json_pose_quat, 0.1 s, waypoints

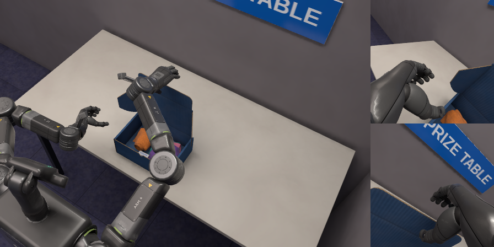R 683 4 1207, 42 0 -91, 91 0 42, 69, tips 15 6 124, 21 89 125, 4 91 125, -13 90 121, -28 92 108. L 485 193 1054, 75 -32 -57, -40 -92 0, 66, tips 15 -6 125, 21 -87 126, 4 -87 126, -13 -88 122, -27 -90 109. Base. Camera -141 -565 2297, 52 29 -81, 54 -84 4
{"right": {"position": [0.683, 0.004, 1.207], "rotation": [0.152, 0.690, 0.691, 0.152], "gripper": 0.069, "thumb": [0.015, 0.006, 0.124], "index": [0.021, 0.089, 0.125], "middle": [0.004, 0.091, 0.125], "ring": [-0.013, 0.090, 0.121], "little": [-0.028, 0.092, 0.108]}, "left": {"position": [0.485, 0.193, 1.054], "rotation": [0.094, 0.869, -0.179, 0.451], "gripper": 0.066, "thumb": [0.015, -0.006, 0.125], "index": [0.021, -0.087, 0.126], "middle": [0.004, -0.087, 0.126], "ring": [-0.013, -0.088, 0.122], "little": [-0.027, -0.090, 0.109]}, "base": [0.000, 0.000, 0.000]}

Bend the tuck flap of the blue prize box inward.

{"right": {"position": [0.687, 0.004, 1.195], "rotation": [0.153, 0.690, 0.691, 0.153], "gripper": 0.061, "thumb": [0.015, 0.010, 0.124], "index": [0.021, 0.084, 0.125], "middle": [0.004, 0.086, 0.125], "ring": [-0.013, 0.084, 0.121], "little": [-0.028, 0.087, 0.109]}, "left": {"position": [0.485, 0.193, 1.055], "rotation": [0.096, 0.869, -0.184, 0.450], "gripper": 0.067, "middle": [0.004, -0.088, 0.126], "little": [-0.028, -0.090, 0.109]}}
